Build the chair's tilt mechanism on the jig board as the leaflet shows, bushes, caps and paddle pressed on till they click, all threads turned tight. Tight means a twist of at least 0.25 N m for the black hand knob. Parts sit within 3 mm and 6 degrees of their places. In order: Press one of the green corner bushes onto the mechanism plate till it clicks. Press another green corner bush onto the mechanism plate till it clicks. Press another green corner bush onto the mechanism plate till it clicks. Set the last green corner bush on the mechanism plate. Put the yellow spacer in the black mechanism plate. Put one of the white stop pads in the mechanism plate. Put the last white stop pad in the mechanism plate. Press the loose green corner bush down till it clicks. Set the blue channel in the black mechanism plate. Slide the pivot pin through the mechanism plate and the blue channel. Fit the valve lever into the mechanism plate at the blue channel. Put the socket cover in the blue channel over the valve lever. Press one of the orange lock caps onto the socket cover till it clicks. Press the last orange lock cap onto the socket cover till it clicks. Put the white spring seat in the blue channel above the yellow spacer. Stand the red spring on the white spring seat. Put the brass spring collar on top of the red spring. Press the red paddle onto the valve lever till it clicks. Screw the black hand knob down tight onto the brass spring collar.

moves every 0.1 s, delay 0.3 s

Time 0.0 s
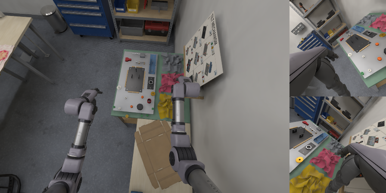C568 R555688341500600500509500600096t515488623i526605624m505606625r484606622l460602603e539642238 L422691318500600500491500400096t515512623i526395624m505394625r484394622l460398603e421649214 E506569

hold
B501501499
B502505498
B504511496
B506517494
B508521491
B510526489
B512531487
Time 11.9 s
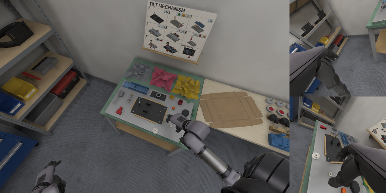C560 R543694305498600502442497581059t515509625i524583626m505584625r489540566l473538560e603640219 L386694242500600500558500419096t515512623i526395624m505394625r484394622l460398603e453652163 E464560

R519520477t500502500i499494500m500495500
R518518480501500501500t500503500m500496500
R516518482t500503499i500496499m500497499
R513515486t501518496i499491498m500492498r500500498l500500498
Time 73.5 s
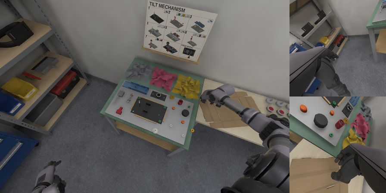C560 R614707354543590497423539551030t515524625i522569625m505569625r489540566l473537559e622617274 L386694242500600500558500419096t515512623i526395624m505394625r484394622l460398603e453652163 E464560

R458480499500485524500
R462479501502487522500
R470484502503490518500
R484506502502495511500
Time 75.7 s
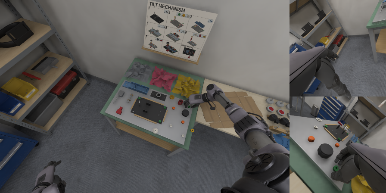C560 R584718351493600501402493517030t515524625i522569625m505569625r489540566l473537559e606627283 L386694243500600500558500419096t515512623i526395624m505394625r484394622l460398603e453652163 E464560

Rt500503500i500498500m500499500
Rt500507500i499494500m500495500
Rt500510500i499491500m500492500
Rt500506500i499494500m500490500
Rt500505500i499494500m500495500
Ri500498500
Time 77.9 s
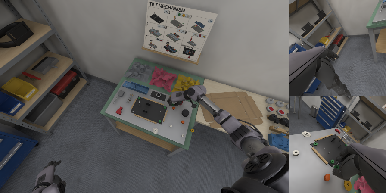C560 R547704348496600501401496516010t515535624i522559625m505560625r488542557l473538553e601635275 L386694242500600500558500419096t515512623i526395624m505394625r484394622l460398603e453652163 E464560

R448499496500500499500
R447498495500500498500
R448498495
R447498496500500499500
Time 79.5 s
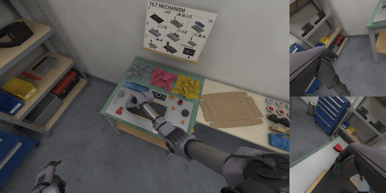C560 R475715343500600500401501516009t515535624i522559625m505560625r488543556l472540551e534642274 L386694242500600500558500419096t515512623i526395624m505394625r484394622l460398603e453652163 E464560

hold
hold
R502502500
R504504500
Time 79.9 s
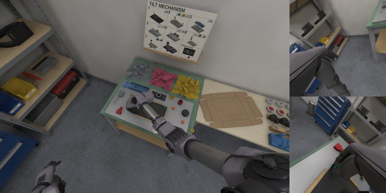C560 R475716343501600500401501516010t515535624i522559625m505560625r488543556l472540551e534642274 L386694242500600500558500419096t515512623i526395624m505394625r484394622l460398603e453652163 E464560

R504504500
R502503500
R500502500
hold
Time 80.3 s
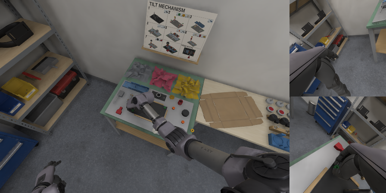C560 R476717343501600500401501516010t515535624i522559625m505560625r488543556l472540551e534642274 L386694242500600500558500419096t515512623i526395624m505394625r484394622l460398603e453652163 E464560

hold
R497501500t500512496i500494498m500494497
R496501500t501514496i499493498m500493497
R497501500
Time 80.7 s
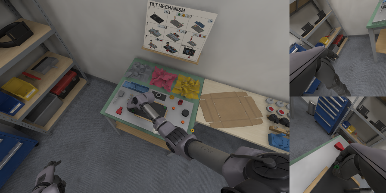C560 R476717343501600500401501516010t516535624i522559625m505560625r488543556l472540551e534642274 L386694242500600500558500419096t515512623i526395624m505394625r484394622l460398603e453652163 E464560

R499501500
R500501500i500495498
R501501500
hold
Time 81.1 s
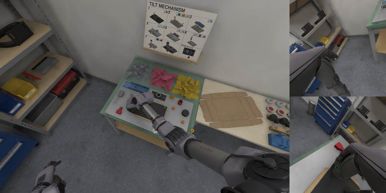C560 R475717343501600500401501516009t515534624i521558625m505559624r488543556l472540551e534642274 L386694242500600500558500419096t515512623i526395624m505394625r484394622l460398603e453652163 E464560

hold
R500501500
R499501501
R499501500
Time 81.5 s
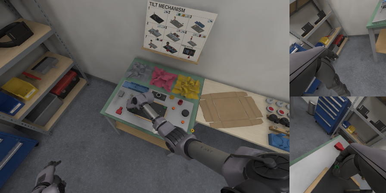C560 R475717343501600500401501516009t515534624i521558625m505559624r488543556l472540551e534642274 L386694242500600500558500419096t515512623i526395624m505394625r484394622l460398603e453652163 E464560

R499501498
hold
R500501499
R500501500
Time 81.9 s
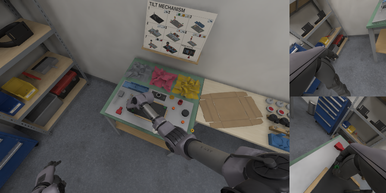C560 R475717343501600500401501516009t515534625i521558625m505559624r488543556l472540551e534642274 L386694242500600500558500419096t515512623i526395624m505394625r484394622l460398603e453652163 E464560

R500501501
hold
Rt499514495
hold
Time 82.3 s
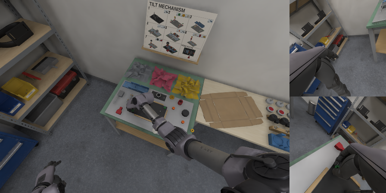C560 R475717343501600500401501516008t516535624i521557625m505559624r488543556l472540551e534642274 L386694242500600500558500419096t515512623i526395624m505394625r484394622l460398603e453652163 E464560

hold
Rt500507498i500498500m500497499
R500500500t501500500i500500501m500499500
Rt501499500i500501500m500501500
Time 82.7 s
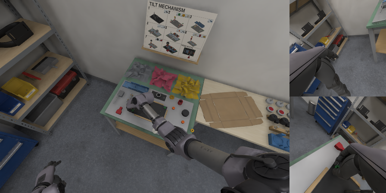C560 R475717343501600500401501516008t515535624i521557625m505560624r488543556l472540551e534642274 L386694242500600500558500419096t515512623i526395624m505394625r484394622l460398603e453652163 E464560

hold
Rt500499500i500501499m500501500
Ri500502500m500501500
Rt500495500i501506500m500505500
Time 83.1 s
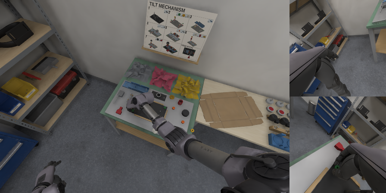C560 R475717343501600500401501516011t516533625i521558625m505561625r488543556l472540551e534642274 L386694242500600500558500419096t515512623i526395624m505394625r484394622l460398603e453652163 E464560

Rt499492500i501508500m500509500r500498504l500499504
Rt499491499m500507500r500497506
Rt499493500m500502501r500497507l500499504
Rt500498500i500501501r500499506l500499504
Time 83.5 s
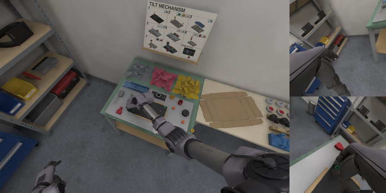C560 R475717343501600500401501516017t516531624i522562625m505564625r488543556l472540551e534642274 L386694242500600500558500419096t515512623i526395624m505394625r484394622l460398603e453652163 E464560

Rt500502500r500500504l500499504
R500496500501500503500t500503500l500499504
R501489500501500507500r500500501l500499502
R502488499501500507500
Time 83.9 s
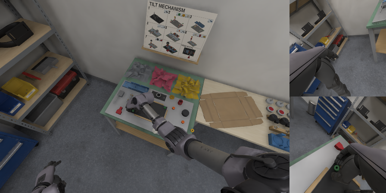C560 R475717343501600500401501516029t515524624i522567625m505568626r489540564l473539556e534642274 L386694242500600500558500419096t515512623i526395624m505394625r484394622l460398603e453652163 E464560

hold
R499498500
hold
hold
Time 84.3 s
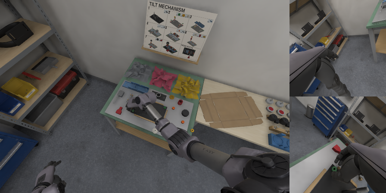C560 R475713343493600501402493516026t515526624i522567626m505568626r489540566l473538559e538644272 L386694242500600500558500419096t515512623i526395624m505394625r484394622l460398603e453652163 E464560

hold
Rt500501500i500497500m500497500
Rt500504500i499494499m500494499
hold
Rt500504500i499494500m500494500
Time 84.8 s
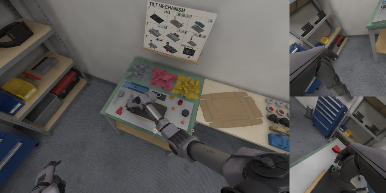C560 R475713343493600501402493516026t515526624i522567626m505568626r489540566l473538559e538644272 L386694242500600500558500419096t515512623i526395624m505394625r484394622l460398603e453652163 E464560

Rt500504500m500496500
Rt500504500i500496500m500496500
Rt500504500i499494500m500495500
Rt500504500m500495500
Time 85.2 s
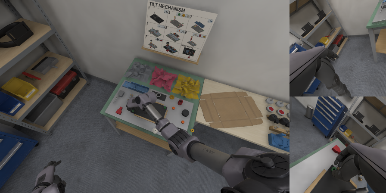C560 R475713343493600501402493516015t515530624i522560625m505561625r489540566l473538559e538644272 L386694242500600500558500419096t515512623i526395624m505394625r484394622l460398603e453652163 E464560

Rt500504500i500495500m500495500
Rt500504500i500496500m500495500
Rt500504500i500497500m500496500
Rt500504500
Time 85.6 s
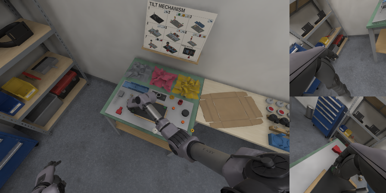C560 R475713343493600501402493516004t515535624i521554626m505555625r489540566l473538559e538644272 L386694242500600500558500419096t515512623i526395624m505394625r484394622l460398603e453652163 E464560

R500501500t500504500
R501503501t500505499i500496499m500497499
R501506502t503524489i499486494m500489493r500500498l500500499
R501509501t504531484i499482491m500485491r500500497l500500497
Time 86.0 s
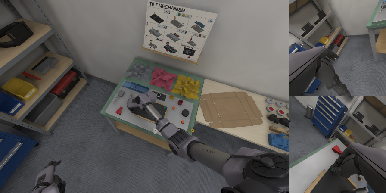C560 R475713343493600501402493516000t515539624i521552626m505551625r489540566l473538559e538644272 L386694242500600500558500419096t515512623i526395624m505394625r484394622l460398603e453652163 E464560

R501510500t505534481i499482490m500485490
R502515499t510548462i498471482m500477483r500500497
R503519499t511550458i498470481m500477482r500500497l500500498
R503520498l500500498
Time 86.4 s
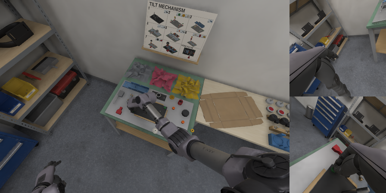C560 R475715343493600501402493516000t514543623i521549625m505547623r489540563l473538557e537644273 L386694242500600500558500419096t515512623i526395624m505394625r484394622l460398603e453652163 E464560

Rr500500497l500500498
Ri497468480m500476482l500501498
Rr500501497l500501498
R505515495t511548461i498471483m500477483
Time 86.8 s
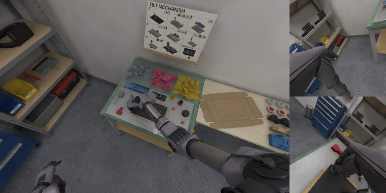C560 R474716344492600502402492516000t514545622i521549625m505546622r489540560l473538555e537643274 L386694243500600500558500419096t515512623i526395624m505394625r484394622l460398603e454652162 E464560

R503507497t508537475i498481489m500487491r500500501l500499500
R501497499t503506496i501508501m500509501r500499506l500499504
R503485500500502500500t501479502i502521501m500523503r500498507l500499506
R508474499500505500500t501474503i502520501m500524503r500499506
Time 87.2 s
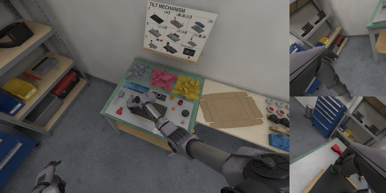C560 R474715344493600502402492517000t514545622i521549625m505546622r488541557l473539553e537643274 L386694243500600500558500419096t515512623i526395624m505394625r484394622l460398603e454652162 E464560

R524476492500511500500t499476503i501515499m500518502r500500504l500500503
R539485485500518500500t500489501r500501502
R549494481499522499500
R549501482499523499500i500501500m500501500
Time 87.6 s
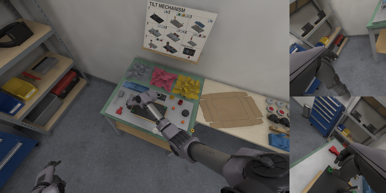C560 R477707344493600502403493522025t515527624i522568626m505568625r489539565l473537558e539645271 L386693243500600500558500419096t515512623i526395624m505394625r484394622l460398603e453652163 E464560

R548503484500524500500
R550504483500524499500
R551504481500524499500
R549504482500523499500
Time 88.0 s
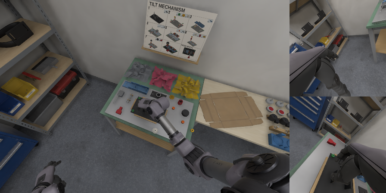C560 R497705337495600503415494552036t515521624i523572625m505572625r489540566l473537559e555652255 L386694243500600500558500419096t515512623i526395624m505394625r484394622l460398603e453652163 E464560

R549504483499523499500
R548503484499523500500
R548503483500524500500
R549504482500524499500
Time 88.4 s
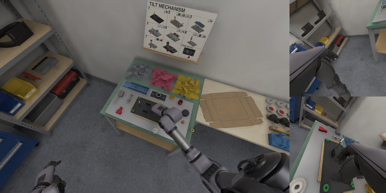C560 R519707329497600504438495579036t515521625i523572625m505572625r489540566l473537559e571653238 L386694242500600500558500419096t515512623i526395624m505394625r484394622l460398603e453652163 E464560

R549504482499523499500
R549504483499524499500
R549504484500524500500
R548504483500523500500
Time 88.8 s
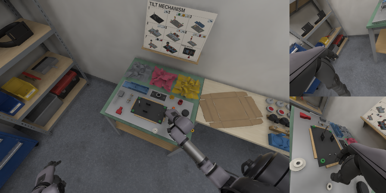C560 R540708321499600504469496595036t515521625i523572625m505572625r489540566l473537559e585650227 L386694242500600500558500419096t515512623i526395624m505394625r484394622l460398603e453652163 E464560

R549504483499523500500
R549504483499524500500
R548505484499524499500
R544507485499522499500
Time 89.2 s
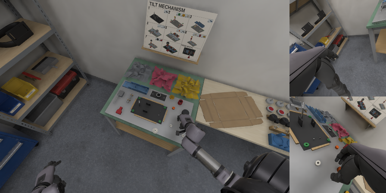C560 R561709314500600503503497600036t515521625i523572625m505572625r489540566l473537559e599642220 L386694242500600500558500419096t515512623i526395624m505394625r484394622l460398603e453652163 E464560

R532511489500516500500
R520514493500510500500
R509511496
hold
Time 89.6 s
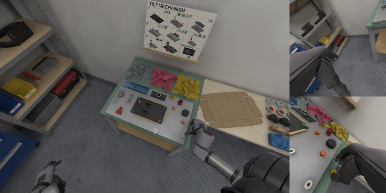C560 R581712307501600502536498593036t515521625i523572625m505572625r489540566l473537559e611634218 L386694242500600500558500419096t515512623i526395624m505394625r484394622l460398603e453652163 E464560

hold
hold
hold
hold
hold
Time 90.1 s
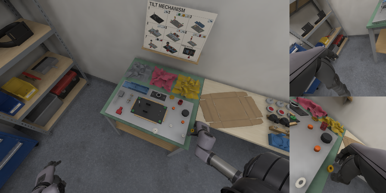C560 R585715306501600502541498591036t515521625i523572625m505572625r489540566l473537559e612634218 L386694242500600500558500419096t515512623i526395624m505394625r484394622l460398603e453652163 E464560

R497508503
R494516505
R494516505
R498513502
R500508500
hold
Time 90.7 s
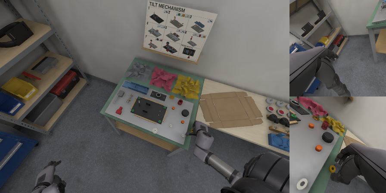C560 R584718307501600502541498591036t515521625i523572625m505572625r489540566l473537559e609636219 L386694242500600500558500419096t515512623i526395624m505394625r484394622l460398603e453652163 E464560

hold
Rt500502500i500499500m500499500
Rt500506500i500495500m500495500
Rt500509500i499492500m500492500
Rt500511500i499490500m500490500
